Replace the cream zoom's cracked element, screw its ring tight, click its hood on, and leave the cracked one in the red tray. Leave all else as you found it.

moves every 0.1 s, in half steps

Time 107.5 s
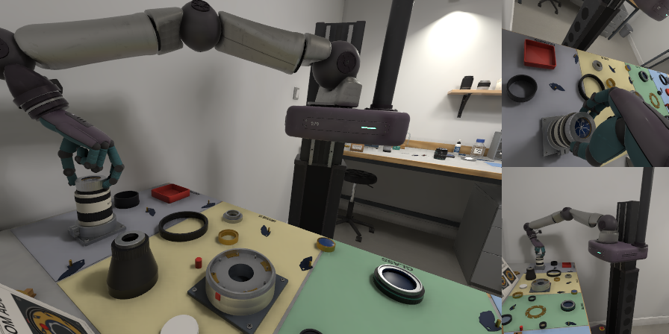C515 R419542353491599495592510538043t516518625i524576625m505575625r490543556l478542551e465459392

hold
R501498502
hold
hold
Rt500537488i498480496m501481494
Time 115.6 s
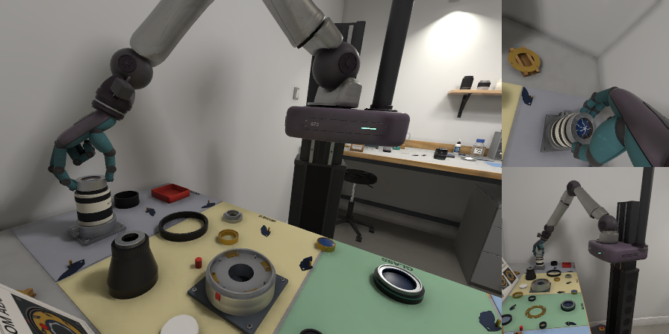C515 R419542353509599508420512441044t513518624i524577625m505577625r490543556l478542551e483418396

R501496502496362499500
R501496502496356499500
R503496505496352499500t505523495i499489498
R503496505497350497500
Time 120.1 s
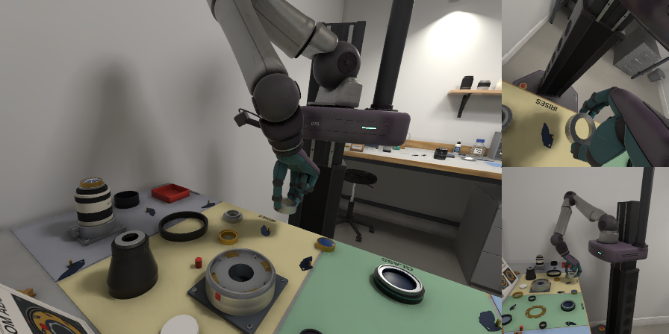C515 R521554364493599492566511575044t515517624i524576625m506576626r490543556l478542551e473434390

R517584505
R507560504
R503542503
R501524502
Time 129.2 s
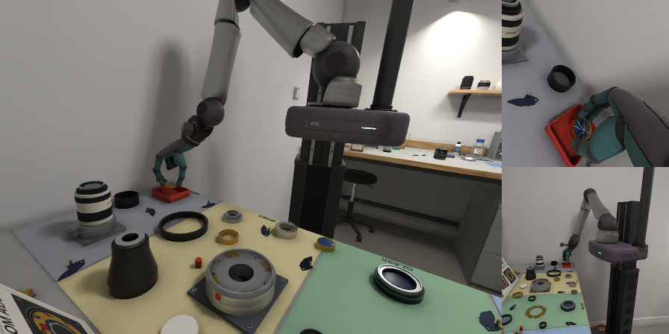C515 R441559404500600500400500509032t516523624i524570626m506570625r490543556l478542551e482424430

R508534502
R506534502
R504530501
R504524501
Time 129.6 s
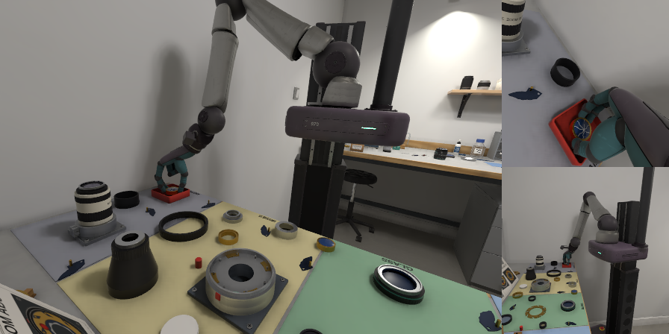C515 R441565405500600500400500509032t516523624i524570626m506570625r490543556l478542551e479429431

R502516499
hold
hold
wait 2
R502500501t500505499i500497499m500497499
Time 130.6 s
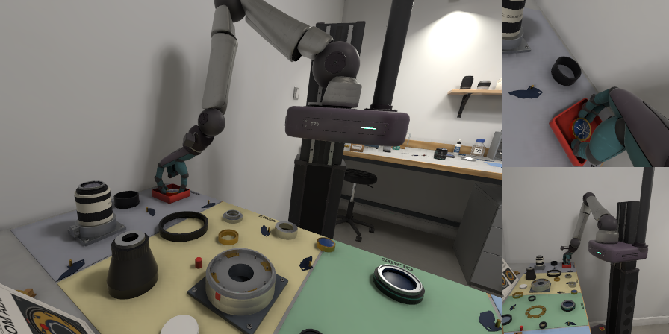C515 R441564405500600500400500509037t515520624i524572626m507572625r490543556l478542551e479429431

R535424440t500497500i500505500r500496504l501498505e533428447
R553432409500504500500r500499505l500499504
R566444393r500499503l501498504
R575460383r500501504l501499504
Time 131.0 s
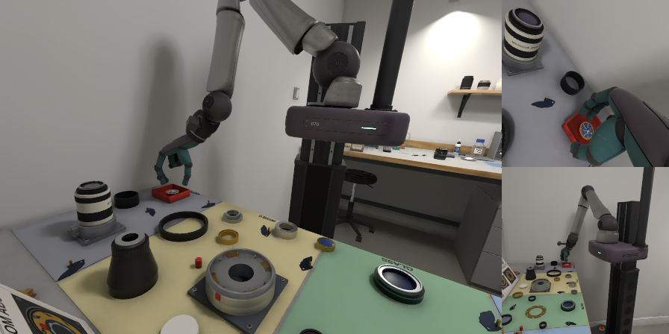C515 R447553394500600500401500511044t515517624i524577626m507577626r490541560l478540555e483419421

R584470381500502500500l501499504
R592478384r500501503e500488410
R596482389500504500500r500500502e497496413
R605486396e495504413
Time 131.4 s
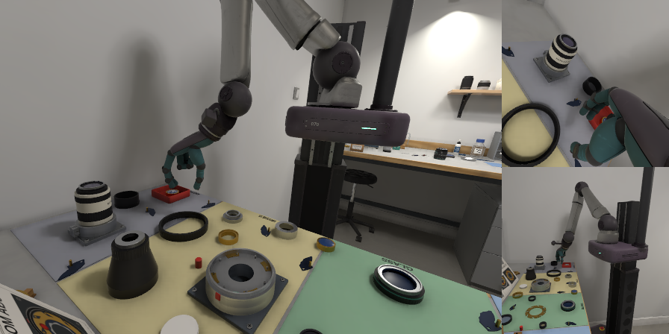C515 R461549376499600500401499512044t515517624i524577626m507577626r490541564l479539559e484416407

R611490402r500499501e494510408
R619492411501502498500r500499501e496518405
R627496419e495524398
R632500431500502500500e497532394
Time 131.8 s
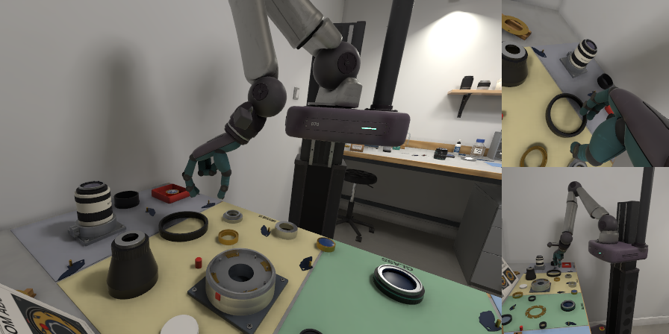C515 R479548361500600500401500513044t515517624i524577626m507577626r490540566l479539559e483418392

R638504444500502500500e499542387
R641506455500502500500e504550382
R645508464e513558374
R645512475500502500500e521568368
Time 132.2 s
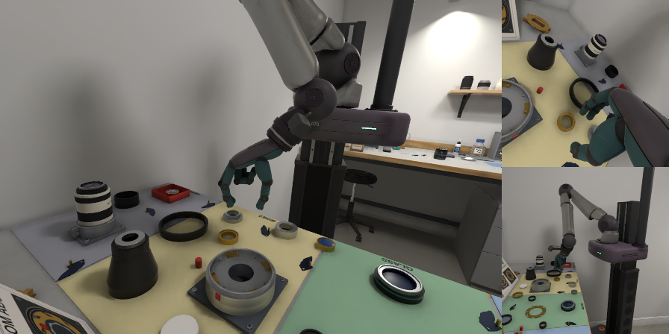C515 R500549353500600500401500515044t515517624i524577626m507577626r490540566l479539559e484425374

R647518484500504500500e532578361
R647524492e546588357
R645528498e560596357
R637538504501502498500
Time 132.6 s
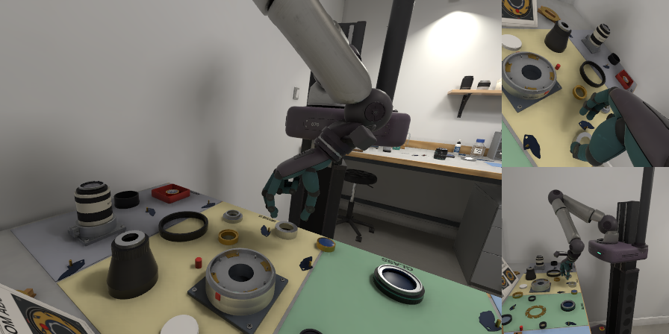C515 R523552351499600500401499516044t515517624i524577626m507577626r490540566l479539559e490438352

R621544508
R589550508500502500500
R558550507500502500500
R529536507
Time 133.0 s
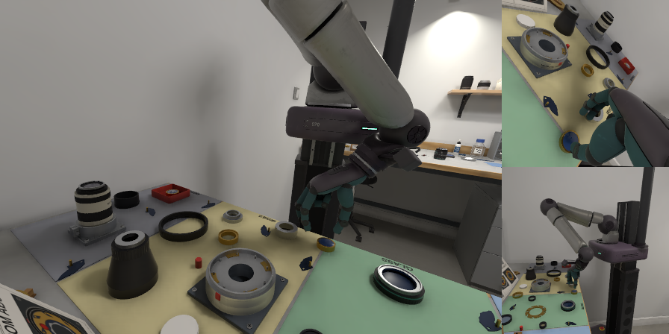C515 R539559352499600500402499517044t515517624i524577626m507577626r490540566l479539559e501453336

hold
R503508503
hold
hold
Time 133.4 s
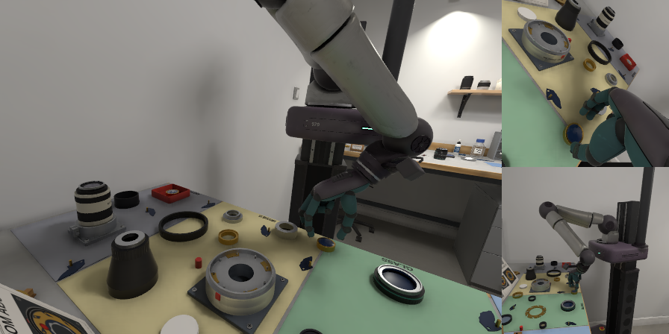C515 R541562352500600500402500518044t515517624i524577626m507577626r490540566l479539559e503456334

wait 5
R497500503
hold
hold
R499498502
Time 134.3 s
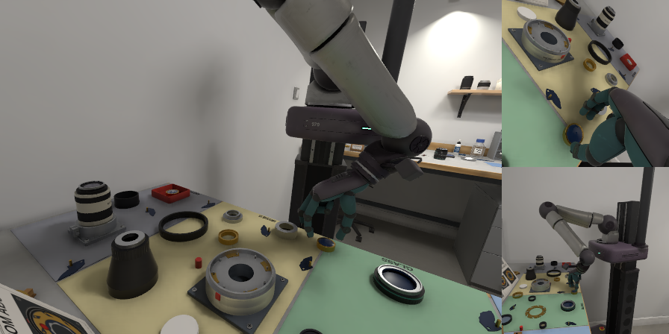C515 R540562353500600500402500518044t515517624i524577626m507577626r490540566l479539559e503456334

hold
hold
R508512500t500497500i500502500m500503500
R513524500
R513530500i500502500e508538486
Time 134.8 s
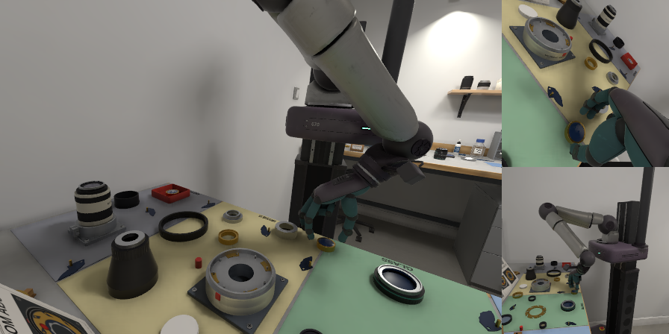C515 R541564352500600500402500518049t515515624i524578626m507579626r490540566l479539559e504457333

R508528500e505532489
R503520503
hold
hold
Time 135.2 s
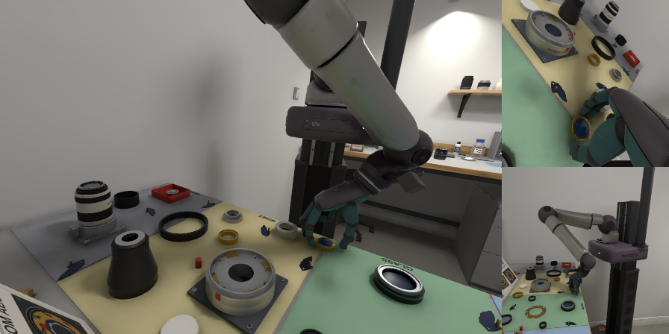C515 R542567352500600500402500518050t515514624i524579626m507580626r490540566l479539559e505461332

hold
hold
Rt500506500i500495500m500494500
hold
Ri500494500m500494500
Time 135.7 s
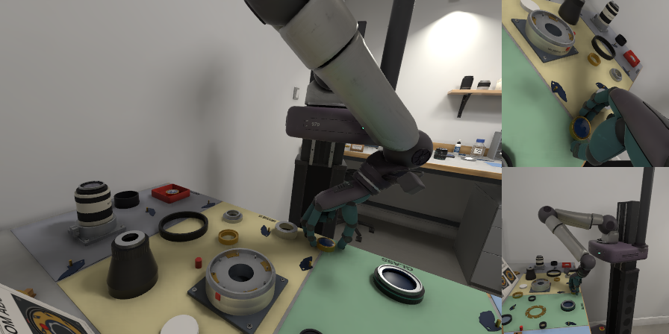C515 R542567352500600500402500518040t515519625i524575626m507574626r490540566l479539559e505462332

R498498499t500504500i500494500m500494500
Rt500504500i500494500m500494500
Rt500504500i500494500m500494500
R499500502t500501500i500498500m500499500
Rt500506499i499497499m500498499
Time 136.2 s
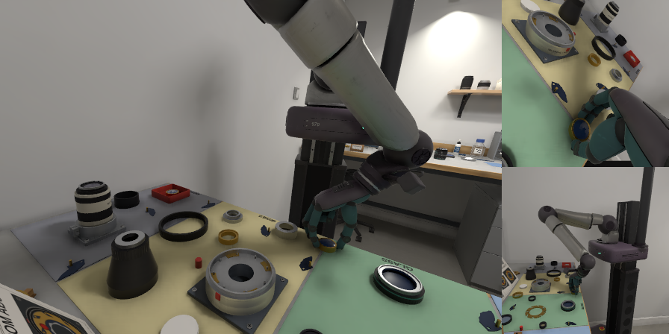C515 R542567352500600500402500518033t515520625i524569626m507569626r490540566l479539559e505461332

Rt501511498i499496499m500496498r500500497l500501498
Rt501513497i499495498m500495497l501500497
R499496502m500495498r500500497l501500497
R499484502t501513497i499493498m499493498r500500497l501501498
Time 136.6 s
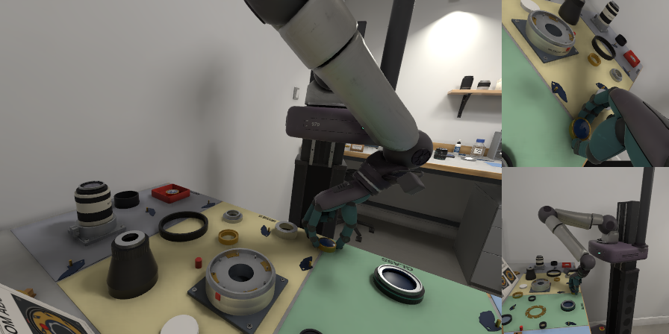C515 R542567352500600500402500518031t515522624i524569625m507569625r490540563l479539556e505461332

R497466503i499492499r500500497l500500498
R487436502498498499500t500512498r500500497l500500498
R472412504498494499500e464408550
R445396502500492500500r500501497l500501498e443380583
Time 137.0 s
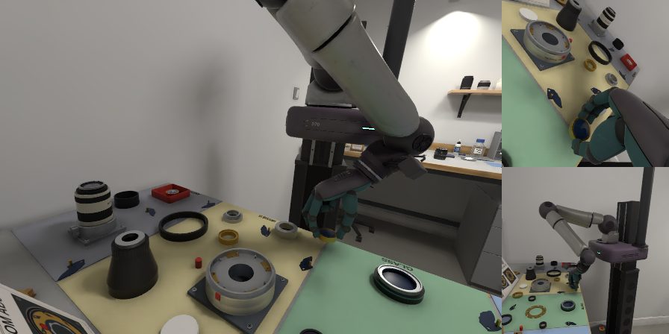C515 R541560352500600500401500517031t515522624i524569626m506568625r491540559l479539554e502454335

R419394505500490500500e431366617
R396402506500490500500e427358649
R381414508500490500500m501495499r499501499l500501499e437360673
R370426507500490500500e453370689
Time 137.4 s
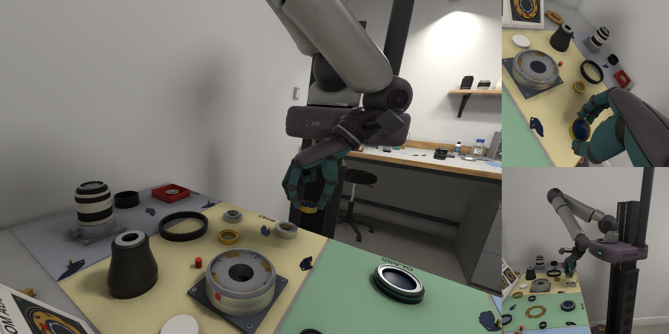C515 R527544352501600500401501512031t515522625i524568626m506568625r490541557l479540552e491432355

R364438507499490502500e473382691
R358446507499490502500r500501499l500501499e494398686
R356454506499490502500e512414673
R353462508499490502500e522430655
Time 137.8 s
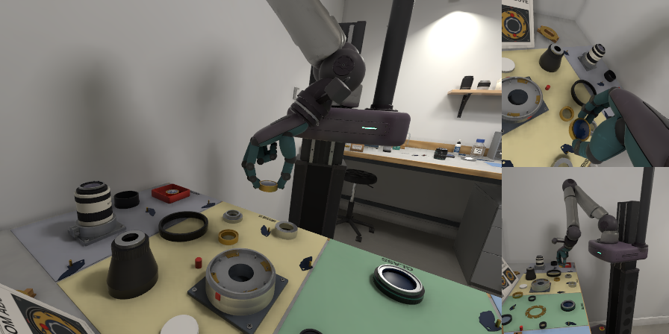C515 R505535352501600500400501507031t515522625i524568626m507568626r490542556l478542551e488415384

R352466507499490502500e529444632
R352472507500490500500e527460611
R350476507500490500500e523474590
R350482507499490502500e513488573
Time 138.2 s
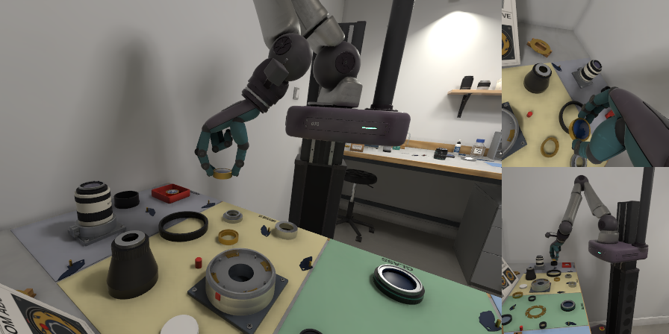C515 R482531352501600500400501501031t515522625i524568626m507568626r490542556l478542551e491408403

R350484507499490502500e505498558
R350488507499488502500e496508547
R350492507499490502500e486516538
R350498507499490502500e476526530
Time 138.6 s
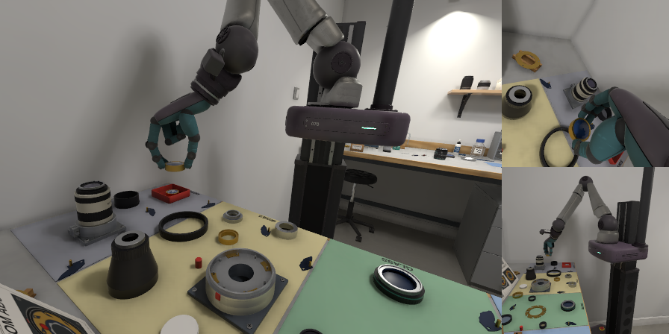C515 R459529353501600500400501496031t515522625i524568626m507568626r490542556l478542551e491408412

R350502507499490502500t502513497m499494498r500501500e470534524
R352508505499488502500e463542518
R354514506499488502500e458548514
R367524505499488502500e453554509
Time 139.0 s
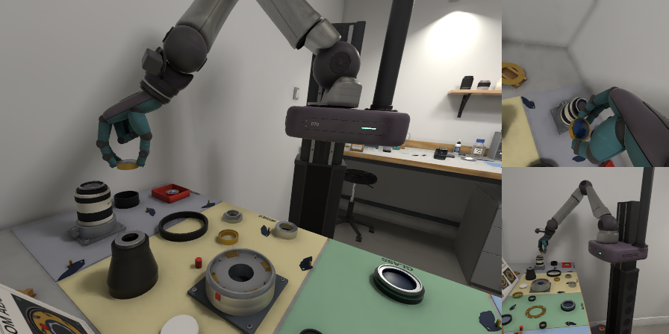C515 R435530353500600500401501490031t515522624i524569626m506568626r490543556l478542551e486414415

R384532504499488502500e453558504
R419540505499490502500
R453540503
R481530501500496500500
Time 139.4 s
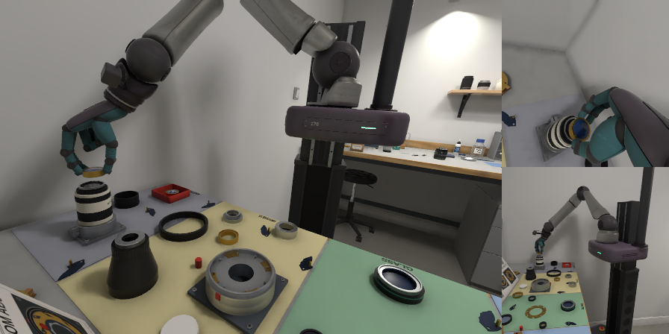C515 R420536353500600500401500484031t515522624i524569626m506568626r490543556l478542551e479422415

R494516500
hold
hold
hold
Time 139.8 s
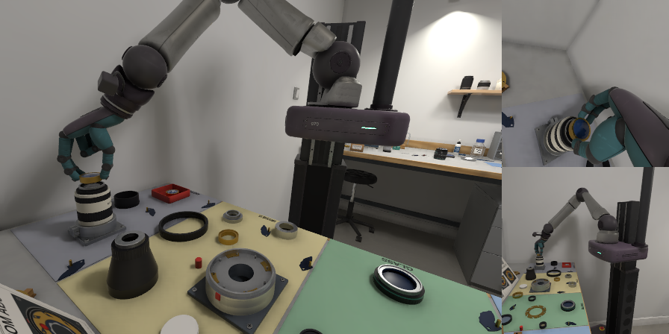C515 R419538353500600500401500483031t515522624i524569626m506568626r490543556l478542551e478424415

hold
hold
hold
R504498499
R506498500
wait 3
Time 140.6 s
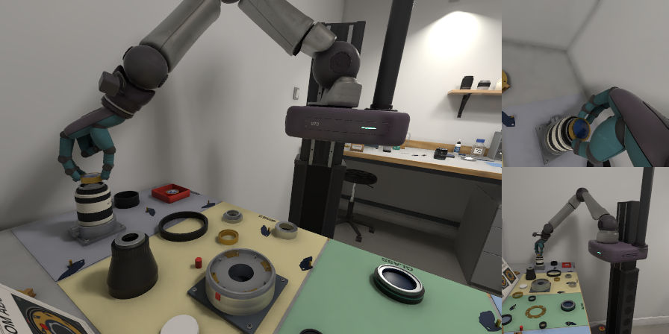C515 R419538353500600500401500483031t515522624i524569626m506568626r490543556l478542551e478424415

Rt500512498
hold
hold
R499500502
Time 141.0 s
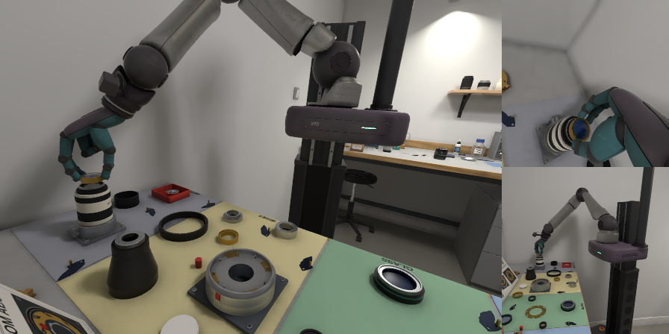C515 R419538353500600500401500483031t515522624i524568626m506568626r490543556l478542551e478424415

R499502502
R499506502
R499510502
R502512501
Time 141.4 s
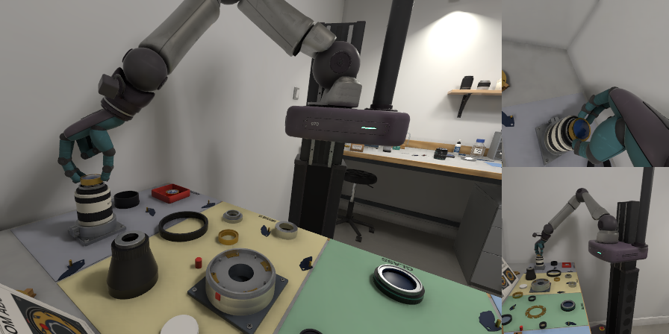C515 R419540353501600500401501483031t515522624i524568626m506568626r490543556l478542551e477425415

R502510501
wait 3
R502502501t501510498i499495499m500496499
R502498501t500503500i500498500m500499500
R504480501500506500500t500499500i500501500m500501500
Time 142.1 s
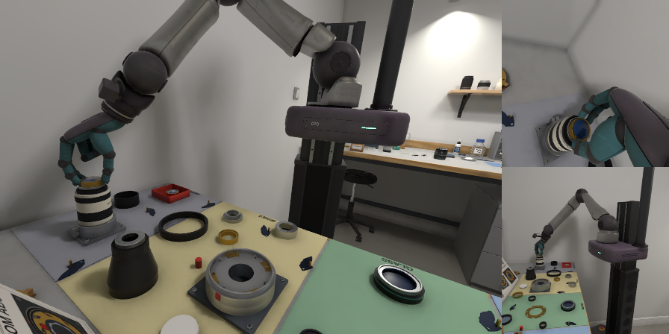C515 R419541353500600500401500483032t515521625i524569626m506568625r490543556l478542551e477426414

R512456502500514500500t500497500i500503500m500503500
R541430504500534500500t500495500i500505500m500505500e538446491
R575416506501554498500t500485499i500517499m500517499r500498503l501498502e551430482
R610422510499568496500t500489500i500515500m500515500r500499503l500499503
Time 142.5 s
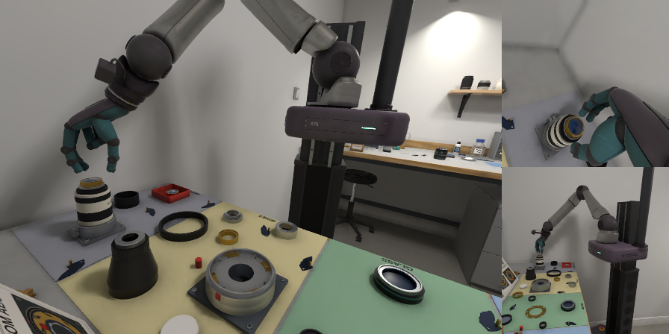C515 R423533354501600500400501497047t515514625i524577626m506576626r490543557l478541551e481419413

R634436512499572496500i500509500r500498507l501498506
R648456516499572496500i500502500r500500504
R656470516499570496500r500500504l500500502
R658482517499568496500r500500502l500500502e540462464
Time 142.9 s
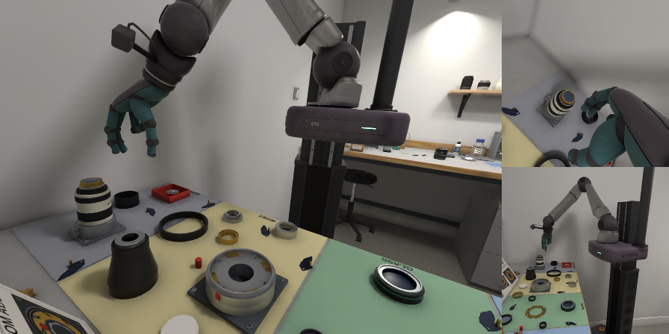C515 R444524356502600498406503535063t515507625i524586626m506586626r490541563l479539557e491409408

R658490517499568496500r500500502e532472464
R658500517499566496500e522482463
R658508517499564496500r500499501l500500501
R658516517499564496500l500500501
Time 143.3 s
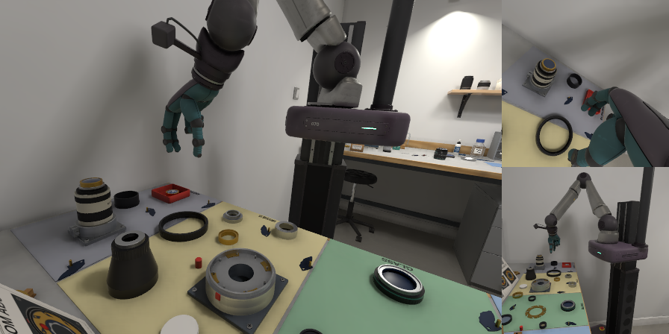C515 R468523358503600496424505565063t515507625i524586626m506586626r490541565l479539559e495405402

R658524517499564496500r500499501
R656534516499564496500
R654544515497564495500
R650556516497564497500e470540432
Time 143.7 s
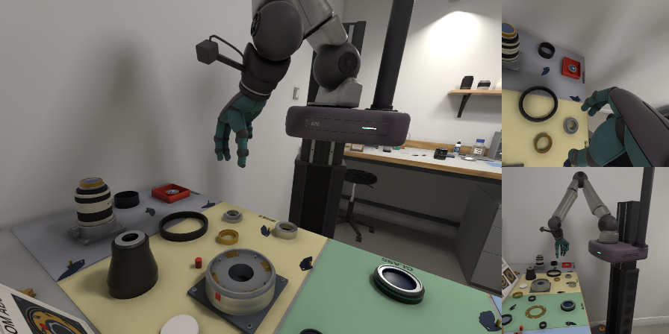C515 R492528361503600494450507586063t515507625i524586626m506586626r490540566l478539559e495406394

R643566516497564497500
R633582515497564497500
R621596514497564497500
R599610511499558498500
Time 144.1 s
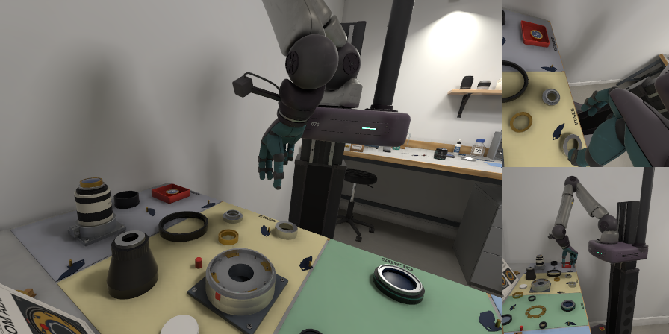C515 R513540363501600491482509598063t515507625i524586626m506586626r490540566l478539559e490415381

R577614509499552498500
R550604507498540499500
R529584507498528499500
R515554507
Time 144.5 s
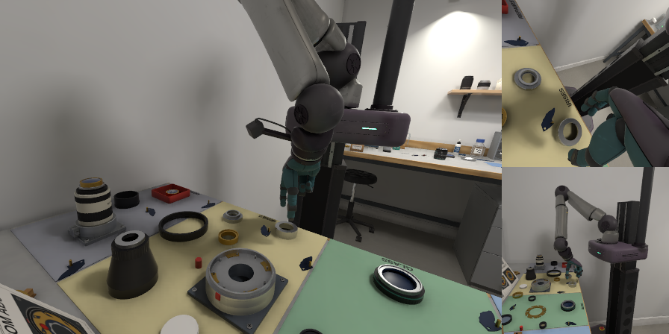C515 R522556364499599490506510599063t515507625i524586626m506586626r490540566l478539559e484429368

R505528504
hold
hold
hold
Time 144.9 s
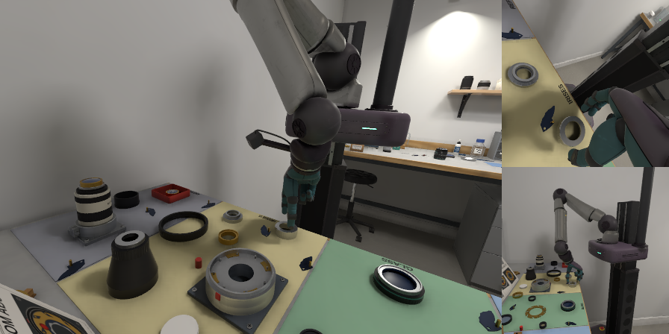C515 R523560364499599490509510599063t515507625i524586626m506586626r490540566l478539559e483432366

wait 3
R499500502
hold
hold
R496516499
R493532496
R493540496
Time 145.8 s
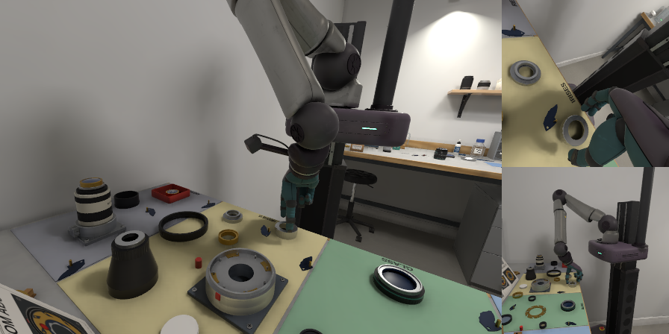C515 R522563363499599490509510599063t515507625i524586626m506586626r490540566l478539559e483434365

R496538499
R500524500
hold
R499504502
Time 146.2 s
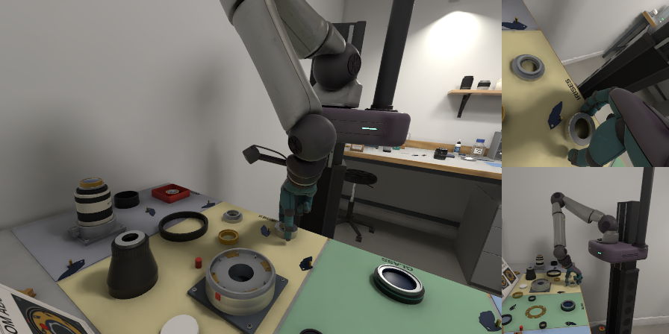C515 R522567363499599490509510599063t515507625i524586626m506586625r490540566l478539559e482438363

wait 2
Rm501500500
Rt500504500i500496500m501495500
hold
R502500501t500504500i500496500m500495500
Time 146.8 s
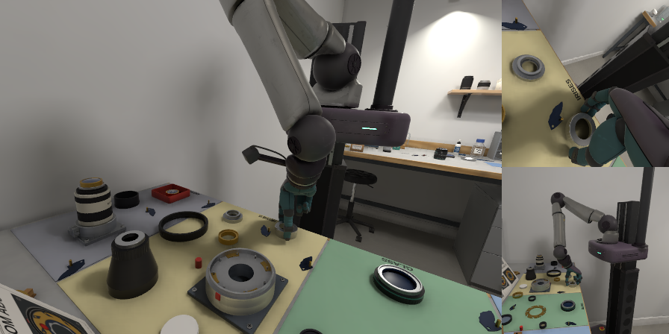C515 R522567363499599490509510599057t515510625i524583626m507582625r490540566l478539559e482438363

Rt500504500i500495500m500495500
Rt500504500m500495500
Rt500504500i500495500m500495500
Rt500504500i500495500m500495500
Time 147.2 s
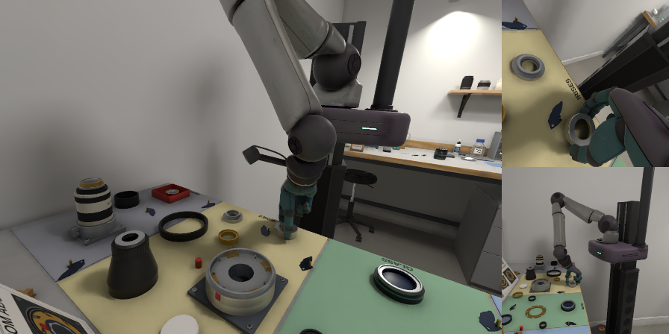C515 R522567363499599490509510599048t515514625i524578626m507577626r490540566l478539559e482439363

Rt500499500i500494500m500500499
Ri500494500m500501500
Rt500506499i499498499m500497499
Rt501517498i499496499m500492499r500500498l501500498
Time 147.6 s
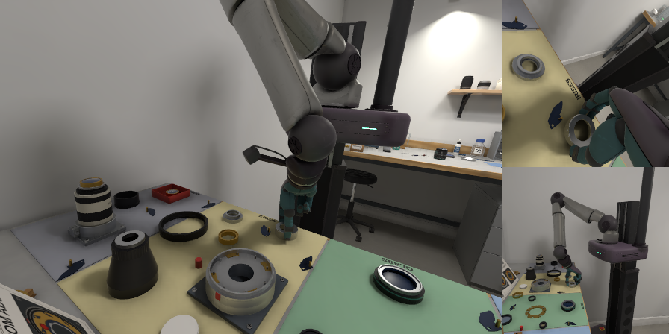C515 R522567363499599490509510599046t515513624i524575625m507576625r490540566l478539559e482439363

Rt502524496i499492498m499489497r500500497
R499496502t502523496i499489498m499489497l501500497
R499484502500494500500t502523496i499488498m500488497r500500497
R498466501500482500500m500488497r500500497l500500498e507474511
